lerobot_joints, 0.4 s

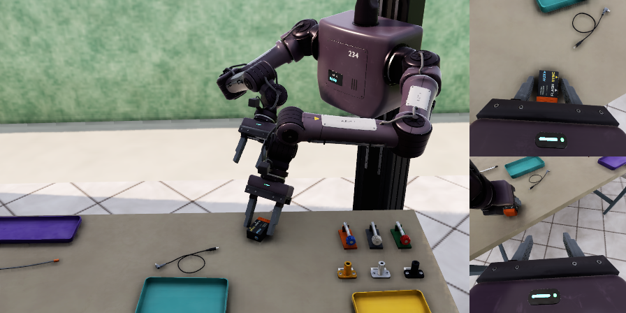R joints 60 24 -57 112 -77 -59 126, 546 18 86, 72 27 -64, 35 -94 0, 62. L joints 78 34 -74 81 -78 -44 148, 664 205 25, 55 20 -81, 35 -94 0, 56. Torso joints 584. Camera 1340 1027 850, -52 -69 -50, -79 62 -4
{"right_j1.pos": 60.1, "right_j2.pos": 24.3, "right_j3.pos": -57.1, "right_j4.pos": 111.9, "right_j5.pos": -77.1, "right_j6.pos": -58.7, "right_j7.pos": 125.7, "right_grip.pos": 56, "left_j1.pos": 77.9, "left_j2.pos": 34.0, "left_j3.pos": -74.5, "left_j4.pos": 81.3, "left_j5.pos": -78.2, "left_j6.pos": -43.7, "left_j7.pos": 148.0, "left_grip.pos": 51, "t1.pos": 584.4}

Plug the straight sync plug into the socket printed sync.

{"right_j1.pos": 60.1, "right_j2.pos": 24.2, "right_j3.pos": -57.0, "right_j4.pos": 112.0, "right_j5.pos": -77.2, "right_j6.pos": -58.7, "right_j7.pos": 125.8, "right_grip.pos": 56, "left_j1.pos": 79.9, "left_j2.pos": 34.0, "left_j3.pos": -74.6, "left_j4.pos": 82.1, "left_j5.pos": -80.7, "left_j6.pos": -42.4, "left_j7.pos": 149.7, "left_grip.pos": 51, "t1.pos": 584.1}
